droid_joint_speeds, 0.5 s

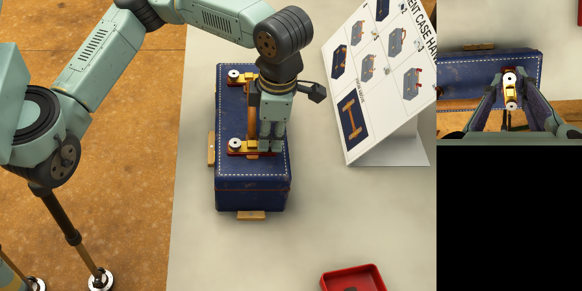R joints -59 107 69 107 67 104 -45, 658 15 970, 0 0 -100, -16 -99 0, 22. Torso joints 577. Base. Camera 521 -524 1639, 4 62 -78, 100 -8 -1

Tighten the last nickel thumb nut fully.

[-0.01, 0.01, 0.01, 0.00, -0.01, -0.03, 2.06, 0.86, 0.002, 0.000, 0.000, 0.000]
